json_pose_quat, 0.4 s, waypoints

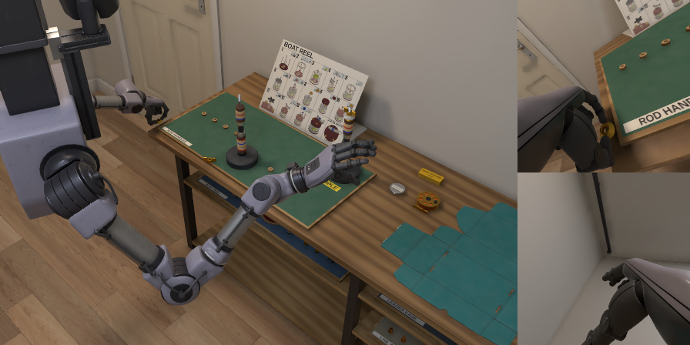R 684 -318 495, 92 -36 -18, 16 -9 98, 96, tips 15 -12 123, 26 105 124, 5 106 125, -16 106 122, -40 102 103. L 374 698 25, 5 -4 -100, -83 -56 -2, 11, tips 15 -27 109, 22 -62 110, 5 -45 63, -12 -42 56, -28 -40 51. Base. Camera 94 -1194 1369, 26 71 -66, 93 -36 -1
{"right": {"position": [0.684, -0.318, 0.495], "rotation": [0.524, 0.640, 0.427, 0.365], "gripper": 0.096, "thumb": [0.015, -0.012, 0.123], "index": [0.026, 0.105, 0.124], "middle": [0.005, 0.106, 0.125], "ring": [-0.016, 0.106, 0.122], "little": [-0.040, 0.102, 0.103]}, "left": {"position": [0.374, 0.698, 0.025], "rotation": [0.005, 0.884, -0.467, 0.032], "gripper": 0.011, "thumb": [0.015, -0.027, 0.109], "index": [0.022, -0.062, 0.110], "middle": [0.005, -0.045, 0.063], "ring": [-0.012, -0.042, 0.056], "little": [-0.028, -0.040, 0.051]}, "base": [0.000, 0.000, 0.000]}

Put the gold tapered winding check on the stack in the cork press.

{"left": {"position": [0.454, 0.626, 0.119], "rotation": [0.006, 0.865, -0.502, 0.018], "gripper": 0.000, "thumb": [0.017, -0.036, 0.105], "index": [0.021, -0.054, 0.106], "ring": [-0.012, -0.043, 0.056]}}
